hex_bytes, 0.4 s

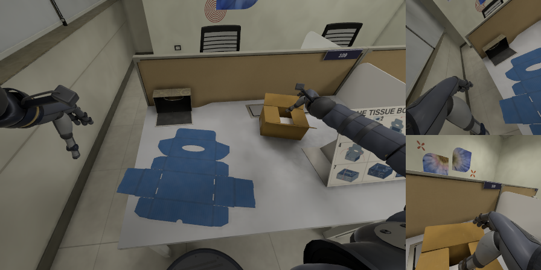R 426 458 617, -19 80 57, 67 -32 67, 90, tips 15 -6 124, 21 99 125, 4 99 125, -12 100 122, -28 100 105. L -318 318 283, 0 100 0, 21 0 -98, 96, tips 15 12 123, 21 -106 124, 4 -106 125, -12 -107 122, -28 -104 102. Base. Head -12 48. Camera 607, 0 74 67, 100 0 0

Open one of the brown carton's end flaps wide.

78474EA0C8008008000F7800800800800800800800800800800800800800800800800800800800800800000800800800800800800800800800800800800800800800800800800800800
